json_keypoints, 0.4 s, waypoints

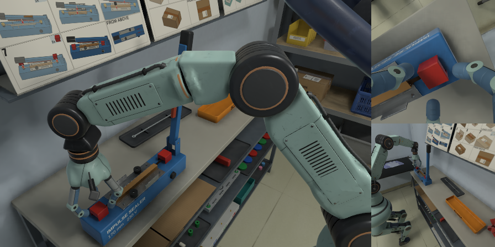R 477 251 950, -1 0 -100, 87 49 -1, 52, tips 0 -34 146, 30 17 147, -29 17 147. Base. Camera 51 494 1489, 47 -68 -57, -82 -58 1
{"arm": {"points": [478.0, 250.8, 1069.9, 445.9, 233.0, 950.1, 508.4, 268.3, 949.6], "thumb": [0.0, -33.7, 146.4], "index": [29.6, 16.8, 146.7], "middle": [-29.4, 17.0, 146.7]}, "base": [0.0, 0.0, 0.000]}

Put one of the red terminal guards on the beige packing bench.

{"arm": {"points": [477.9, 251.0, 1046.5, 446.3, 232.2, 926.7, 509.1, 267.7, 926.4], "thumb": [0.0, -33.9, 146.5], "index": [29.0, 17.0, 146.7], "middle": [-29.7, 17.0, 146.7]}, "base": [0.2, -0.1, 0.000]}
